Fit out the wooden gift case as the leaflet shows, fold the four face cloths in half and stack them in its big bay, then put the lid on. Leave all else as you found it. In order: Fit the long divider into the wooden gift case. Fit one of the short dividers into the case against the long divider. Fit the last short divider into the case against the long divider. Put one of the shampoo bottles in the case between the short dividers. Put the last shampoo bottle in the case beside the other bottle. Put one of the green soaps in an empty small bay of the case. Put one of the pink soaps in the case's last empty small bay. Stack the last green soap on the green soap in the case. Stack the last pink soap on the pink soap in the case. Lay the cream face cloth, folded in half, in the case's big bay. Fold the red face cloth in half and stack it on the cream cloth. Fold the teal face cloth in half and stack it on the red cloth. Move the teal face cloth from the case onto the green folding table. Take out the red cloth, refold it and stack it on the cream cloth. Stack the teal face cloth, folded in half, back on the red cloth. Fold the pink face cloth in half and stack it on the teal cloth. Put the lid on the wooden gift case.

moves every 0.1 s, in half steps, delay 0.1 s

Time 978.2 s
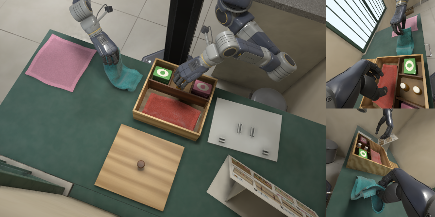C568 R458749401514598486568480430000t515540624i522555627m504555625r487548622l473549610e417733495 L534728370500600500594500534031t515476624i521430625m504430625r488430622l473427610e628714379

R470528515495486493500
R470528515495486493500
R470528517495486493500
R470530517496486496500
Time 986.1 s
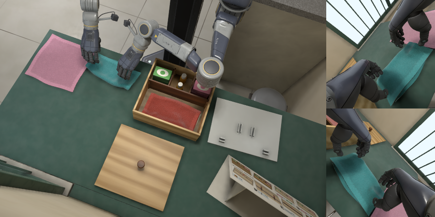C568 R439759412501600500491500400045t515516624i521577625m504577625r487577622l473580610e428738509 L474760396500600500571500570045t514483624i521423625m504423625r488423622l473420610e555706365

hold
hold
hold
R506504503l500499499 L504506502500502500500
R512512503500496502500t500501500i500499500r500499500 L506514503500504500500t501499500r500501500l500501500
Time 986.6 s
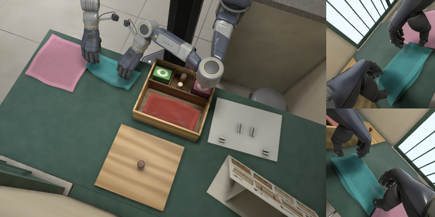C568 R439759412501600500491500400045t515516624i521577625m504577625r487577622l473580610e428739509 L474760396500600500571500570045t514483624i521423625m504423625r488423622l473420610e555706365

R516516502500494502500t500506500i500497500m500499500l500499500 L510518503500508500500i500501500m500501500
R518520502500494500500t500502500i500498500l500499500 L512520503500508500500r500502500l500502500
R520522502500494500500t500504500i500498500r500499500e503496508 L512520503500508500500t500495500i500503500m500502500r500501500
R520522502500494502500t500499500r500499500l500498500e480448520 L511520505500510502500t500499500i500502500m500502500r500501500
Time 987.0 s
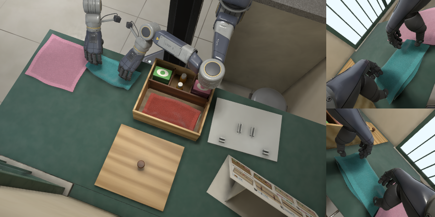C568 R442764412500600500495500400041t515520624i521575625m504576625r487576622l473578609e430740511 L476765396500600500575500566043t515482624i521424625m504424625r488424622l473422610e557709365

R520522504500494502500m500499500r500499500e470424521 L512520503500510502500t500496500i500502500r500501500
R519522506500494500500t500499500m500501500r500499500e482444514 L512520503500508500500t500501500m500501500l500501500
R516522504500496500500m500498500e489468505 L510520503500506500500r500501500
R510522501500496500500e490474503 L508522501500504500500
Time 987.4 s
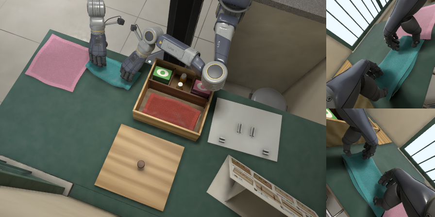C568 R446769413500600500500500400041t515519624i521574625m504576625r487575622l473577609e425728514 L478769397500600500579500561039t515480624i521426625m504425625r488425622l473423610e561711364

R506522501e494484501 L504520500
R504520502e498492502 L502518500
R504516502e500498502 L502514502
R502510502e500498500 L502510502
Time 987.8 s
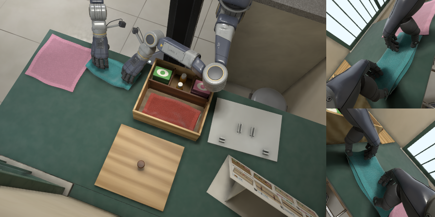C568 R447774413500600500501500400040t515519624i521574625m504574625r487575622l473577609e425725514 L478774397500600500580500560040t515481624i521426625m504426625r488425622l473423610e561713364

R502504500 L502506502
hold
hold
hold
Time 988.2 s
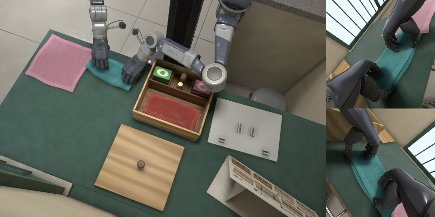C568 R447775413500600500501500400040t515519624i521574625m504574625r487575622l473577609e425725514 L478775397500600500580500560040t515481624i521426625m504426625r488425622l473423610e561714364

R500502500e494492495 L502500498
R500504498t500504500i500496500m500497500r500495500l500496500e489486493 L500502498500502500500t500496500i500504500m500504500r500505500l500503500
R500502498i500495500m500496500l500495500e492492495 Lt500495500i500505500m500505500
Rt500505500i500495500m500496500r500495500l500495500e498498498 L502500498i500505500m500505500r500505500l500503500
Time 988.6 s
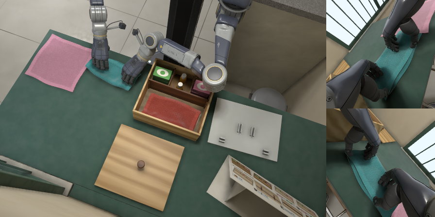C568 R447775413500600500501500400035t515521624i521572626m504571625r487572622l473574609e423723514 L478775397500600500580500559035t515479624i521429625m504428625r488429622l473425610e561714364

Rt500504500i500494500m500496500r500495500l500495500 Lt500495500i500505500m500505500r500505500l500504500
Rt500504500i500494500m500496500r500495500l500495500 Lt500496500i500505500m500505500r500505500
Rt500504500i500494500m500496500r500494500l500495500 Lt500496500i500505500m500505500r500505500l500504500
Rt500505500i500493500m500496500r500494500l500495500 Lt500495500i500506500m500506500r500505500l500505500
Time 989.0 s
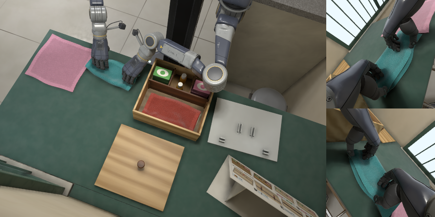C568 R446775413500600500501500400027t515525625i521566626m504567625r487566622l473568609e423723514 L478775396500600500580500559026t515474625i521434626m504433626r488435622l473429610e561714364

Rt500505500i500493499m500496500r500494500l500495500 Lt500495500i500506500m500506500r500505500l500505500
Rt500505500i500492499m500495500r500494500l500495500 Lt500495500i500506500m500506500r500505500l500505500
Rt500505500i500492499m500495500r500494500l500495500 Lt500495499i500507499m500506499r500506500l500506500
Rt500506500m500495500r500494500l500495500 Lt500494499i500507499m500507499r500506500l500506500
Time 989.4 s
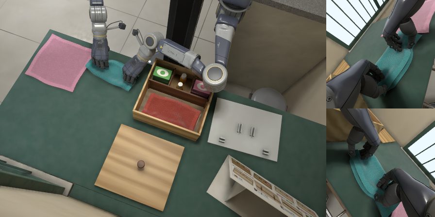C568 R447775413500600500501500400016t515530625i521560626m504562625r487559622l472561609e423723514 L478775396500600500580500559015t515470625i522440626m504439626r488441622l473436610e561714364

Rt500506500i500493500m500495500r500494499l500495500 Li499507499m500506499r500506500l500506500
Rt500506499i500493499m500495500r500494499l500495500 Lt500496500i499506500m500506500r500506500l500506500
Rt500507499i499492499m500495500r500494500l500495500 Lt499496500i500506499m500506499r500506500l500506500
Rt500507499i499491498m500495500r500495500l500495500 Lt499495500i500507499m500507499r500506500l500506500
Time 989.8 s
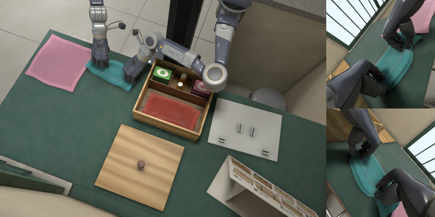C568 R447775412500600500501500400007t515534625i522556627m504557626r487552622l472555609e423723514 L478775396500600500580500559008t516467625i521445626m504443627r488448622l473443610e561714364

Ri499495499m500494500r500495500l500494500 Lt499493500i500508499m500508499r500505499l500506500
Rt500502499i500497498m500494499 Lt499497500m500503499l500506499
Rm500493499 Lt500491498m500504498
Ri500497499m500492499 Lt501482494i499510496m501506497
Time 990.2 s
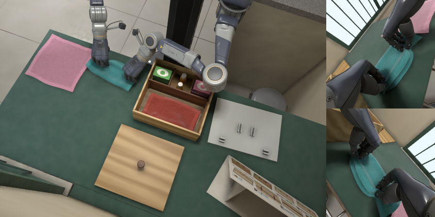C568 R447775412500600500501500400005t516534625i522555626m504553627r487547622l472549609e423723514 L478775396500600500580500559004t516467626i522449626m504447626r488453621l473451609e561714364

Rt500506499i499496499m500497499 Lt502474491i498513495m501509497
Rt500515496i499491497m500496497 Lt502473489i498514494m501508496
Rt501523492i499487495m500494495 Lt502472489
Rt502525490i499486494m500492495 Lm500507496
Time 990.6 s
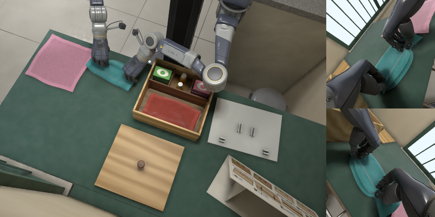C568 R447775412500600500501500400002t516536625i522554626m504553626r487547622l472549609e423723514 L478775396500600500580500559001t516465625i522449626m504449626r488453621l473451609e561714364

hold
hold
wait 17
R500498500e492490495 L504496500
R500494498e485476492 L504492498500498500500
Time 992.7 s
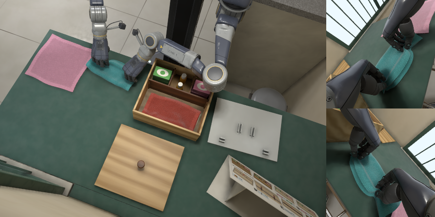C568 R447775412500600500501500400001t516537625i522553626m503552626r487547622l472549609e423723513 L478775397500600500580500559000t516464625i522448626m503450625r488453621l473451609e561714364

R500488498t501523491e485472492 L502488496t501474490
R500484496e485474492 L500484496
R500480496e487478491 L500480496
R500478496 L500478496
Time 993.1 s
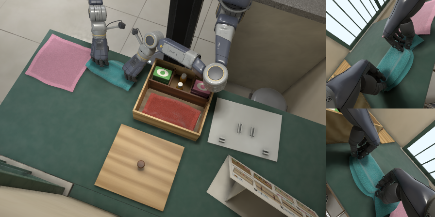C568 R446773412500600500501500400001t516537625i522553626m503552626r487547622l472549609e420717512 L478772396500600500580500560000t516464625i523448626m503450625r488453621l473451609e562712364

R498476496 L500476496
R496474496 L499474494
R499476494 L499476494e500480498
R501476494 L501476494
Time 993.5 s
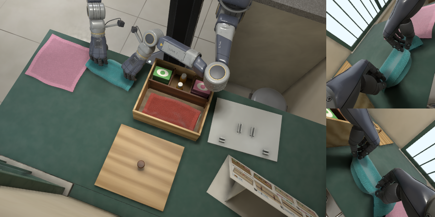C568 R445767410500600500501500400001t516537625i522553626m503552626r487547622l472549609e418714510 L477767394500600500580500560000t516464625i523448626m503450625r488453621l473451609e562709363

R500480496 L500480496
R500484498 L500484496
hold
hold
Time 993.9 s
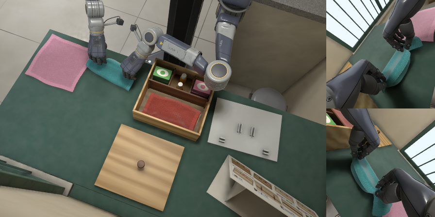C568 R445764409500600500501500400001t516537625i522553626m503552626r487547622l472549609e417712509 L476763393500600500580500560000t516464625i523448626m503450625r488453621l473451609e562707363

hold
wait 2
R498488498 L502488498
R497474492 L499476494
R495464487 L497464488
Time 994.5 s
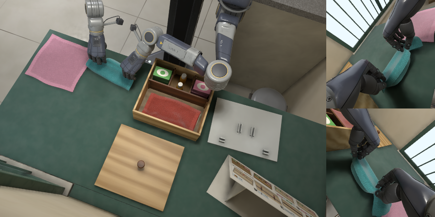C568 R445762409500600500501500400001t516537625i522553626m503552626r487547622l472549609e416711508 L476762393500600500580500560000t516464625i523448626m503450625r488453621l473451609e562706363

R494456485 L496456485
R492450483e484466480 L496450483e504470496
R492448483e486466478 L496450481e506470499
R494446483e488468479 L498448482e508474499
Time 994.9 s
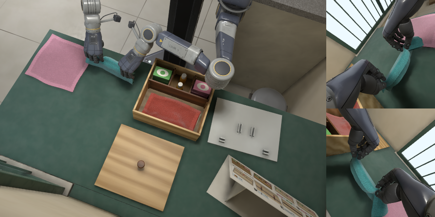C568 R443752405500600500501500400001t516537625i522553626m503552626r487547622l472549609e413704504 L475752389500600500580500560000t516464625i523448626m503450625r488453621l473451609e563701363

R496446481e488472477 L498446484e506476499
R498446482500498500500e488474477 L500446484e504476500
R498446482500496500500e490474477 L502446484500498500500e502472502
R498446482e491474473 L502446484500496500500
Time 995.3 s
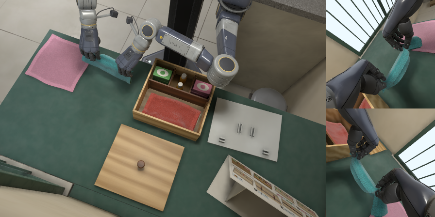C568 R442741401500600500502500400001t516537625i522554626m503552626r487547622l472549609e411698498 L474741385500600500580500560000t516464625i523448626m503450625r488453621l473451609e564695363

R500448482500498500500e491476473 L504448484500496500500
R500448480500496500500e493470469 L504448482500496500500
R503450476500496500500 L506450481498496500500
R503454474500496500500 L508456479498496500500
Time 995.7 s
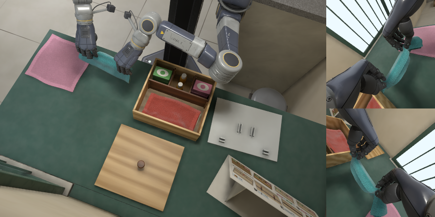C568 R441730396500600500505500400001t517537625i522554626m503552626r487547622l472549609e409692492 L474730382500600500578500563000t516464625i523448626m503450625r488453621l473451609e565689364

R505460474500496500500 L508460479500496500500
R504470480500496500500 L506468483
R503476486 L505476489500498500500
R503486494 L505488494
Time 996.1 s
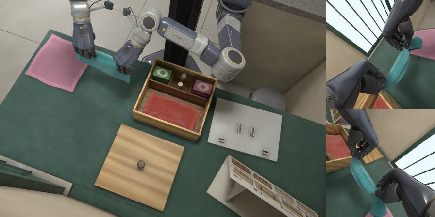C568 R442722391501600500508500400001t517537625i522554626m503552626r487547622l472549609e408689486 L475722377500600500576500565000t516464625i523448626m503450625r488453621l473451609e566687364

L504496500
hold
hold
hold
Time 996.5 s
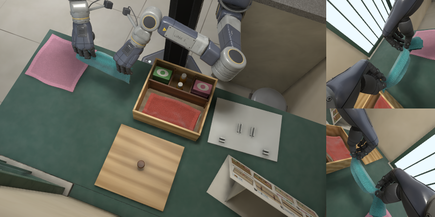C568 R442721390501600500508500400001t517537625i522554626m503552626r487547622l472549609e408688486 L475721377500600500576500565000t516464625i523448626m503450625r488453621l473451609e566687364

hold
hold
hold
hold
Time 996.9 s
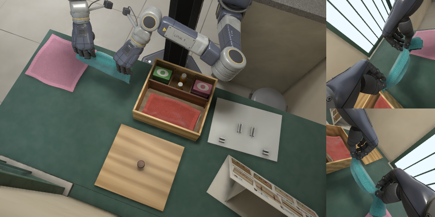C568 R442721390501600500508500400001t517537625i522554626m503552626r487547622l472549609e408688486 L475721377500600500576500565000t516464625i523448626m503450625r488453621l473451609e566687364

hold
hold
R509498493500498502500 L513498493
R518500484 L522498486500498500500
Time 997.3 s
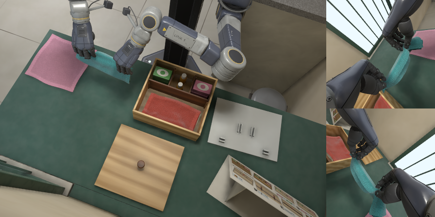C568 R442721390501600500508500400001t517537625i522554626m503552626r487547622l472549609e408688485 L475721377500600500576500565000t516464625i523448626m503450625r488453621l473451609e567687364

R529500477e494496459 L531500477
R535500472e491508449 L537502472e539502494
R540500466500498500500e491512437 L542500466500498500500
R544500463e494514427 L546500463
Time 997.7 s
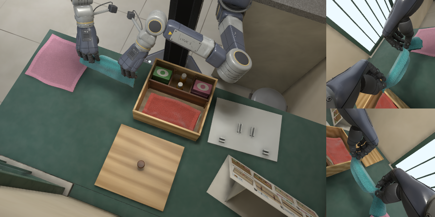C568 R448721384500600500509500400001t517537625i522554626m503552626r487547622l472549609e406689474 L481721371500600500575500566000t516464625i523448626m503450625r488453621l473451609e575688362

R549502459500498502500e497518419 L551500459500498500500
R551502455e501520416 L553500457
R551500455500496500500e509510418 L555500458500498500500
R553500455e514496425 L555502458498496500500
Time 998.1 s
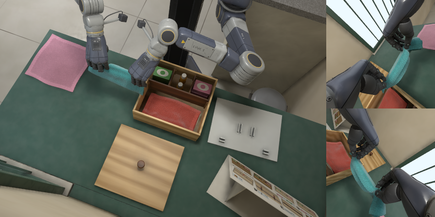C568 R458722375500600500511500401001t517537625i522554626m503552626r487547622l472549609e407692457 L492722362500600500574500567000t516464625i523448626m503450625r488453621l473451609e588691362

R553500455498498502500e519506422 L553500457
R551500455498498502500e520514424 L553500457500498500500
R553502455 L555502458
R555502458500498500500 L557502460500498500500
